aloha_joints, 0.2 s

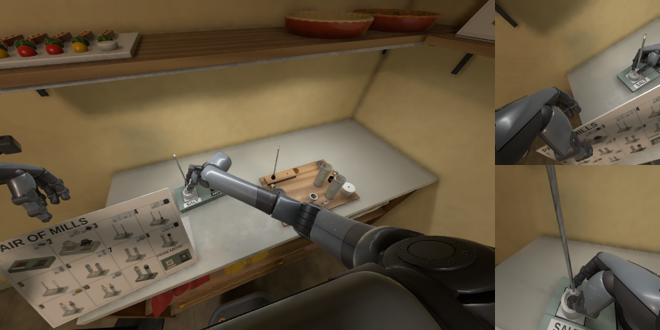R joints 35 13 -44 80 36 -50 55, 609 105 89, -20 59 -78, 98 15 -13, 5, tips 18 29 123, 24 56 125, 6 45 64, -14 43 56. L joints 57 115 -55 114 -78 72 -146, 434 356 338, -34 -9 -94, -90 -26 35, 59, tips 17 -9 124, 27 -85 125, 6 -85 125, -16 -85 121. Torso joints 773. Base. Head -16 47. Camera 127 -22 677, 66 -19 -73, -28 -96 0
[0.993, 2.008, -0.951, 1.984, -1.369, 1.257, -2.541, 0.62, 0.017, -0.009, 0.124, 0.027, -0.085, 0.125, 0.006, -0.085, 0.125, -0.016, -0.085, 0.121, 0.610, 0.224, -0.773, 1.396, 0.631, -0.868, 0.961, 0.05, 0.018, 0.029, 0.123, 0.024, 0.056, 0.125, 0.006, 0.045, 0.064, -0.014, 0.043, 0.056, 0.773, 0.000, 0.000, 0.000, -0.280, 0.820]

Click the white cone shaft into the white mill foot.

[0.993, 2.008, -0.951, 1.984, -1.368, 1.258, -2.541, 0.62, 0.017, -0.009, 0.124, 0.027, -0.085, 0.125, 0.006, -0.085, 0.125, -0.016, -0.085, 0.121, 0.609, 0.216, -0.783, 1.390, 0.613, -0.859, 0.971, 0.00, 0.020, 0.037, 0.122, 0.023, 0.047, 0.122, 0.006, 0.045, 0.064, -0.014, 0.043, 0.056, 0.772, 0.000, 0.000, 0.000, -0.279, 0.820]
